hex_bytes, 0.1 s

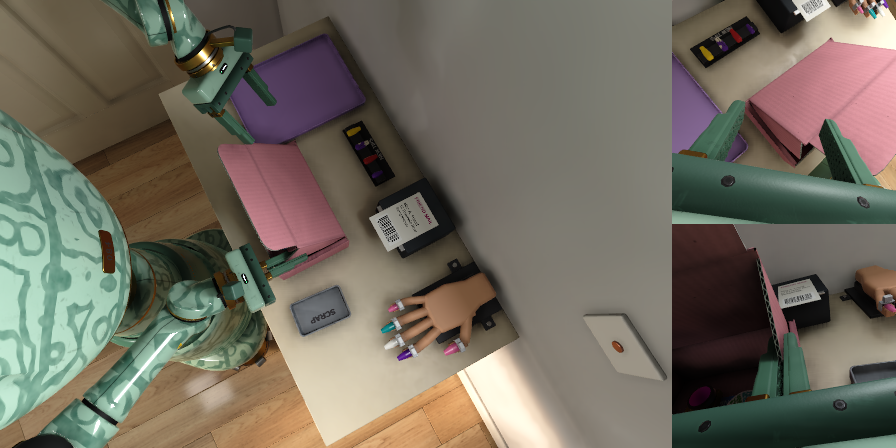R -70 784 112, 88 18 45, 45 1 -89, 2. L -135 669 330, 48 81 -34, -39 -15 -91, 74. Base. Camera 897, 0 98 21, 100 0 0

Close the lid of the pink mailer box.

800800800800800800FFF88F8618697117778D341F800800800
